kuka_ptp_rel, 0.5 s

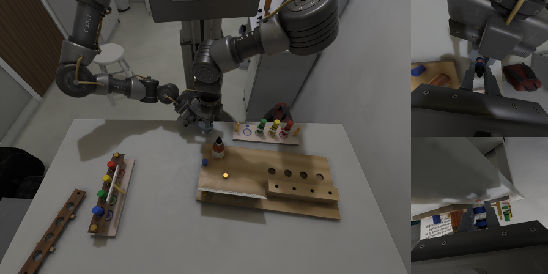R joints 45 30 -123 112 37 -34 42, 365 -18 25, 49 69 -53, -82 58 0, 23. L joints 85 -9 -121 102 -61 -11 -103, 367 -15 65, 0 0 -100, -85 53 0, 20. Torso joints 789. Base. Camera 819 -66 666, -54 4 -84, 10 100 -1

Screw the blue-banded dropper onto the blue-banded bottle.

R: GRIP(0.0)
L: PTP_REL {A1 0.00, A2 0.06, A3 -0.01, A4 0.14, A5 0.08, A6 -0.19, A7 0.00}
L: GRIP(33.8)
